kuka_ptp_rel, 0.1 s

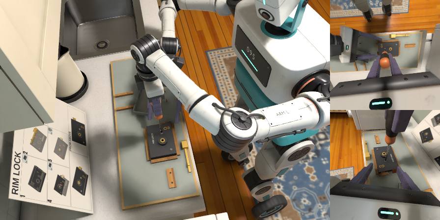R joints 65 53 -72 128 -115 53 15, 441 -46 982, 36 60 -71, 86 -52 0, 90. L joints 107 7 -84 75 -76 102 -116, 466 -5 1115, 1 1 -100, 10 99 1, 29. Torso joints 392. Base. Camera 565 574 1932, -12 -56 -82, -94 34 -9

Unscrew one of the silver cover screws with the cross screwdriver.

R: PTP_REL {A1 -0.01, A2 -0.01, A3 0.00, A4 -0.06, A5 0.05, A6 -0.02, A7 -0.06}
L: PTP_REL {A1 -0.12, A2 -0.06, A3 -0.07, A4 -0.05, A5 -0.09, A6 -0.10, A7 -0.03}
L: GRIP(0.0)
